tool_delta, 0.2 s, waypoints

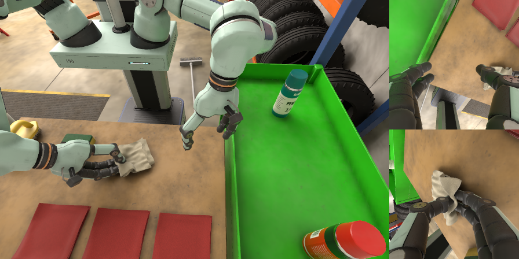R -248 519 266, 52 79 31, -68 61 -41, 0, tips 0 -11 176, 15 7 177, -15 7 178. L 27 438 302, -15 98 -10, -85 -18 -49, 100, tips 0 62 177, 15 -60 178, -15 -60 178. Camera 1345, -2 80 60, 100 2 0

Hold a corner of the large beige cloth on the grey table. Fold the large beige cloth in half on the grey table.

R499499500t500527485i500480489m500478489 L500500500500500500501t500500500i500500500m500500500
